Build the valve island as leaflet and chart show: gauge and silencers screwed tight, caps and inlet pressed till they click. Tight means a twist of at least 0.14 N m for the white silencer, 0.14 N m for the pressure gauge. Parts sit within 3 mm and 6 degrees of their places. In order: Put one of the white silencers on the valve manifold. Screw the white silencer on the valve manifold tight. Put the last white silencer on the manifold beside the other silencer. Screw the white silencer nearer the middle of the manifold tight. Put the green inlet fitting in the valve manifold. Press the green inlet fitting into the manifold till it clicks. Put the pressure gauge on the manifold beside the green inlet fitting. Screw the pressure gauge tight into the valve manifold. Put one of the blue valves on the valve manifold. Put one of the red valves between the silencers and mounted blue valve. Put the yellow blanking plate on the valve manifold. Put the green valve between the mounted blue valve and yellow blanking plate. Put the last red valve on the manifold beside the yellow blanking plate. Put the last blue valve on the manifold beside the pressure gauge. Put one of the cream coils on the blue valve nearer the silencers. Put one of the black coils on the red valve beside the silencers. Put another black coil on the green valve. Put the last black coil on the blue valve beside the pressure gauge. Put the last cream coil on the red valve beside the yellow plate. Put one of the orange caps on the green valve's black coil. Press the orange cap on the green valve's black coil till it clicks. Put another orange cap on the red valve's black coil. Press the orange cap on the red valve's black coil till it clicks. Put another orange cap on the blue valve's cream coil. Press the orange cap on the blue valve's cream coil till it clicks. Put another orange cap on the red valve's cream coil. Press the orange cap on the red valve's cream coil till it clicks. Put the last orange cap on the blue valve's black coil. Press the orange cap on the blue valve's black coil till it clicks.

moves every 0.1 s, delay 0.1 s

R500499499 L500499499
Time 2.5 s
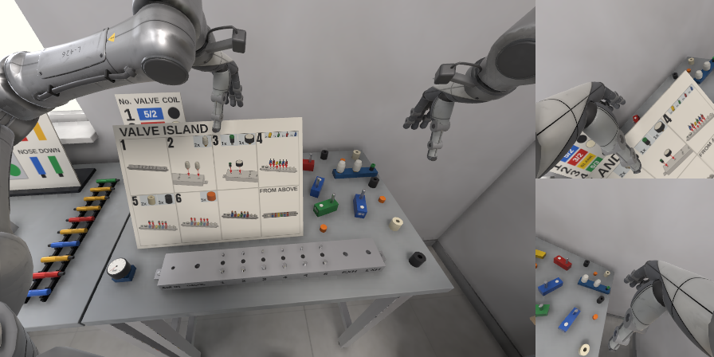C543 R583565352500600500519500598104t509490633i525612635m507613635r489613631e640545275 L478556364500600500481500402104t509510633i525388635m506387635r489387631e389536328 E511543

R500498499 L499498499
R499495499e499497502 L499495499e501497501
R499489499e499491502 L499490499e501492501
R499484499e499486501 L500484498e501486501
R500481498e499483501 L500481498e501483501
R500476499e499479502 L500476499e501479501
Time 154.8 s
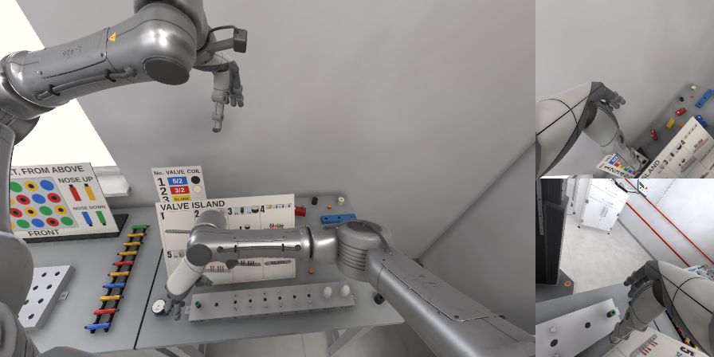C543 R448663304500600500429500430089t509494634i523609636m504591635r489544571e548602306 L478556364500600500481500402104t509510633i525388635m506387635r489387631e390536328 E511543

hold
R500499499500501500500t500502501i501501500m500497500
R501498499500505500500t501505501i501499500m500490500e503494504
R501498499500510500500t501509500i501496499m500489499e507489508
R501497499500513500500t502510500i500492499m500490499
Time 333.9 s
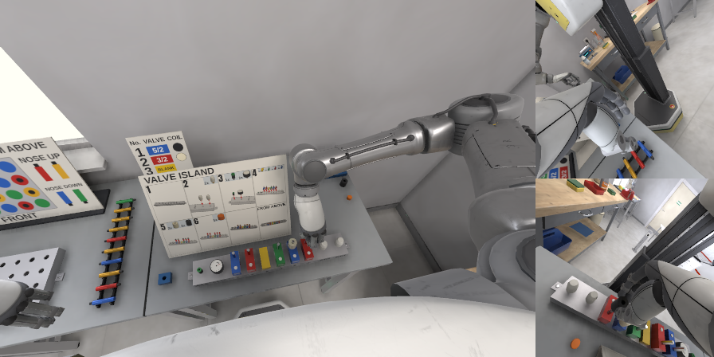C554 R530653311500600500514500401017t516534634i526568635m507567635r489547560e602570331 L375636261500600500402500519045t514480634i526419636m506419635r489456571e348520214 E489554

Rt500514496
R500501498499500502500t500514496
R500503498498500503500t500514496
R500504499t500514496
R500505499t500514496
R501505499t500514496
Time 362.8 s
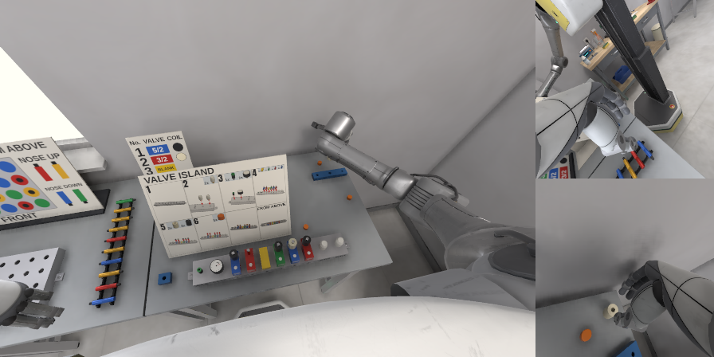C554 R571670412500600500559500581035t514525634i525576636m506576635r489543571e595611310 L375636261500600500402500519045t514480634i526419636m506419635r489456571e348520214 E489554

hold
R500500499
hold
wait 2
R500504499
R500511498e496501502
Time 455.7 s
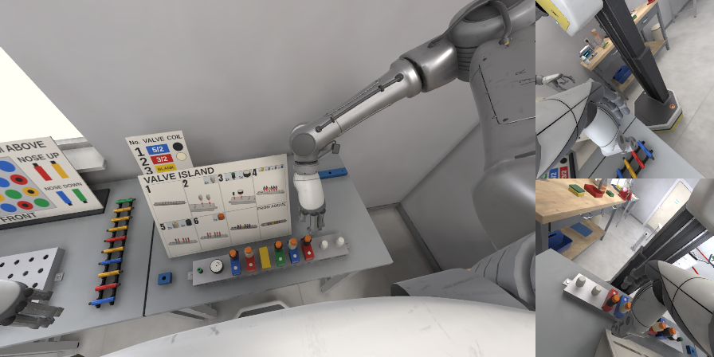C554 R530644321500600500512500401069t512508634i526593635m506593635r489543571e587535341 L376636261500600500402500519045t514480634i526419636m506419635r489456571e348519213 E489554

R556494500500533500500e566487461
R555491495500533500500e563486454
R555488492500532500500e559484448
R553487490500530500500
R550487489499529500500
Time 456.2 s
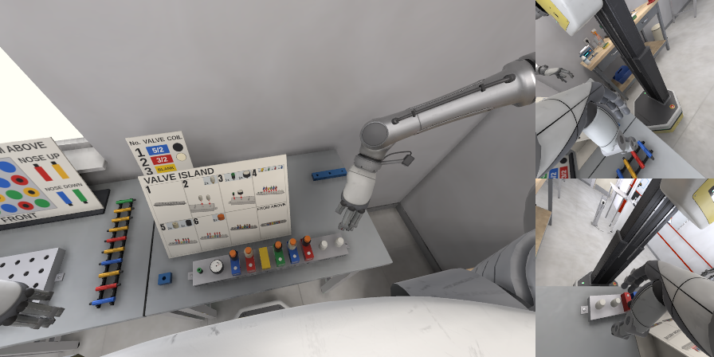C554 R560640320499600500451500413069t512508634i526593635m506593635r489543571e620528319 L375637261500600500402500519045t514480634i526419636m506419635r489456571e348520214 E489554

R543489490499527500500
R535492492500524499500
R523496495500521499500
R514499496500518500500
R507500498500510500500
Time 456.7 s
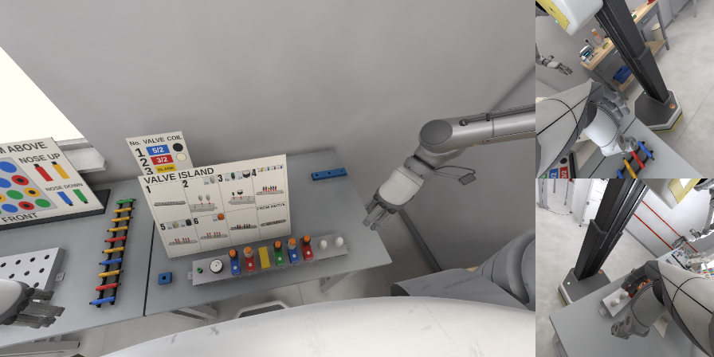C554 R578637317499600500418499442069t512508634i526593635m506593635r489543571e638523293 L375637261500600500402500519045t514480634i526419636m506419635r489456571e347520215 E489554

hold
R500499500500500500500
hold
hold
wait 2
R500500498
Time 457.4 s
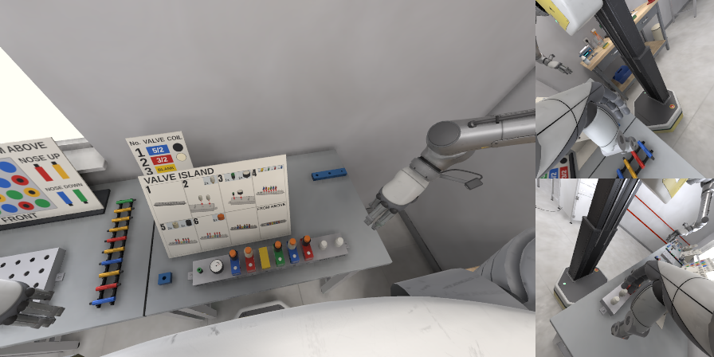C554 R579637316499600500415499447069t512508634i526593635m506593635r489543571e639523290 L375637261500600500402500519045t514480634i526419636m506419635r489456571e347520215 E489554

R499500498
hold
hold
hold
hold
hold
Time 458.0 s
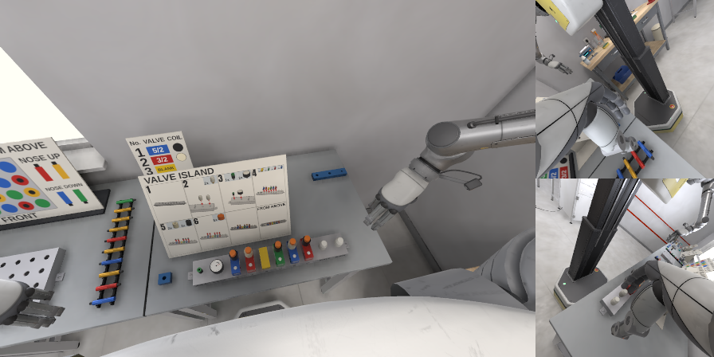C554 R579637316499600500415499447069t512508634i526593635m506593635r489543571e639523290 L375637261500600500402500519045t514480634i526419636m506419635r489456571e347520214 E489554

hold
hold
hold
hold
hold
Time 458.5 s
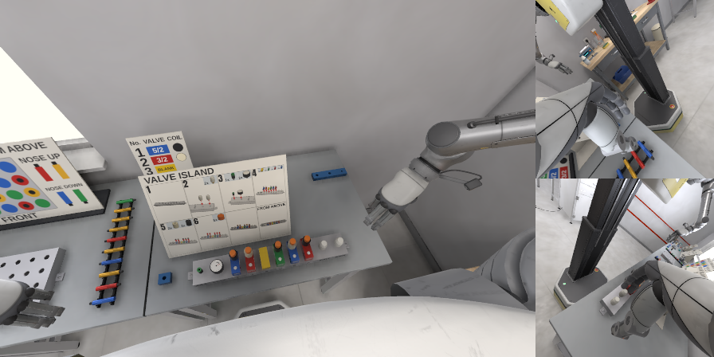C554 R579637316499600500415499447069t512508634i526593635m506593635r489543571e639523290 L375637261500600500402500519045t514480634i526419636m506419635r489456571e347520214 E489554

done
